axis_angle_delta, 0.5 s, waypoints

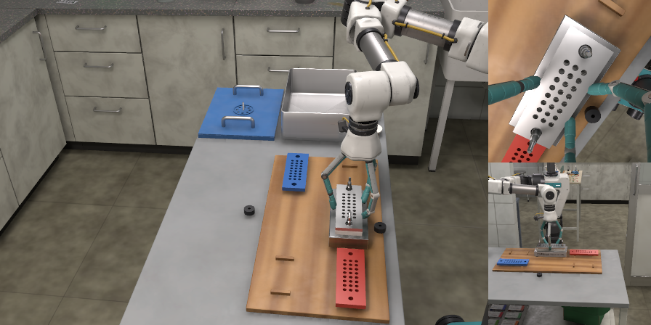R 439 -27 65, 1 1 -100, -99 15 0, 62, tips 0 -48 200, 26 17 198, -27 17 198. Camera 659 1005 889, 2 -83 -56, -100 0 -4

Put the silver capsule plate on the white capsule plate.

position: 0.0 0.0 2.0; rotation: -0.62 0.39 -0.68 0.8; gripper: 7.0; thumb: 0.0 -0.5 0.0; index: 0.4 0.2 0.0; middle: -0.4 0.2 0.0
